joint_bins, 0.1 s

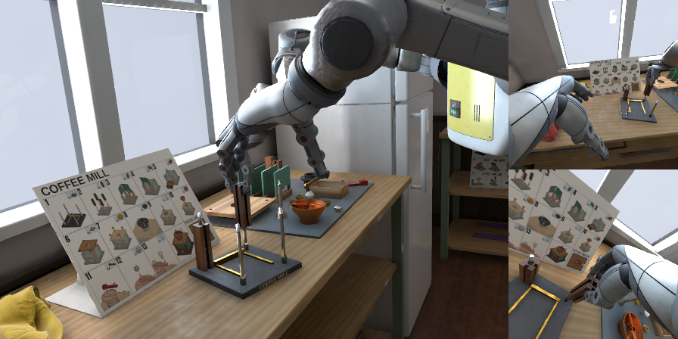R joints 94 33 -98 104 69 -93 140, 657 -57 182, -2 0 -100, 67 -74 -1, 22, tips 15 32 134, 26 70 135, 7 70 135, -11 46 60. L joints 22 80 0 105 110 -67 12, 582 419 342, -9 -51 -86, -94 33 -10, 104, tips 9 10 133, 25 -112 135, 6 -113 135, -11 -113 131. Torso joints 751. Base. Camera 612 1021 473, 1 -97 -23, -100 1 -8

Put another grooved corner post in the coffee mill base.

124 126 126 125 124 130 129 16 129 130 126 129 127 127 128 126 127 128 128 128 128 128 128 128 128 128 128 255 128 128 128 128 128 128 128 128 128 128 128 128 128 128 128 128
